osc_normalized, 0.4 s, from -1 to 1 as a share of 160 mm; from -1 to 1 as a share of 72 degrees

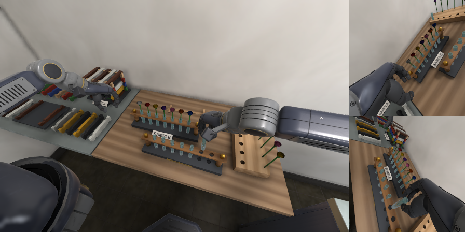R 423 -11 214, 0 0 -100, 77 64 0, 11, tips 15 34 124, 24 61 125, 6 57 125, -10 41 63, -22 39 57. L 450 410 228, 0 0 -100, -91 42 0, 32, tips 14 -23 124, 24 -70 125, 6 -70 125, -10 -40 66, -22 -39 59. Base. Camera 110 23 632, 66 19 -73, 27 -96 0

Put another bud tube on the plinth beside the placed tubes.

[-0.010, -0.016, -0.086, 0.044, 0.014, 0.000, 0.84, 0.000, 0.000, 0.000, 0.000, 0.000, 0.000, 0.000, 0.000, 0.000, 0.000, 0.000, 0.000, 0.000, 0.000, 0.000, 0.000, 0.000, 0.000, 0.000, 0.000, 0.000, 0.34, 0.000, 0.000, 0.000, 0.000, 0.000, 0.000, 0.000, 0.000, 0.000, 0.000, 0.000, 0.000, 0.000, 0.000, 0.000, 0.000, 0.000, 0.000]
